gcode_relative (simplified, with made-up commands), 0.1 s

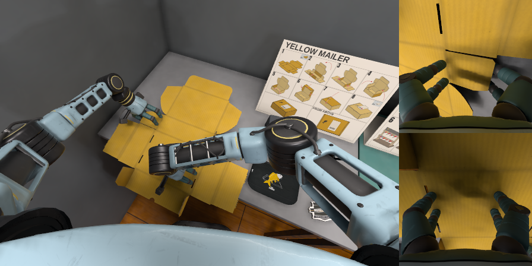R 334 108 815, 21 -7 -97, 33 94 0, 100, tips 19 -59 131, 19 58 131, -19 58 131, -19 -59 131. L 547 254 832, 4 -45 -89, 36 84 -41, 64, tips 18 40 124, 19 -40 124, -19 -40 123, -19 40 123. Base. Head 6 59. Camera 120 8 1468, 51 5 -86, 10 -99 0

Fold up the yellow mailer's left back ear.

T1 G91 G1 X0.0 Y0.0 Z0.0 A0.8 B2.9 C0.0 S99.7
T2 G91 G1 X-4.7 Y-13.1 Z10.0 A0.3 B0.5 C0.0 S63.2
